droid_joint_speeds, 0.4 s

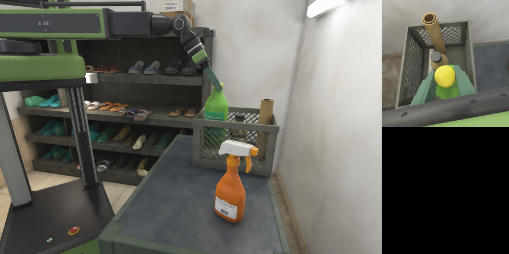R joints -52 122 0 -55 0, 539 618 314, 35 45 -82, 79 -62 0, 37. Torso joints 678. Camera 1139 105 425, -79 51 -33, 54 84 1

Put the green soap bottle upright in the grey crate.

[0.00, -0.002, 0.00, 0.01, 0.00, 1.00, -0.100]
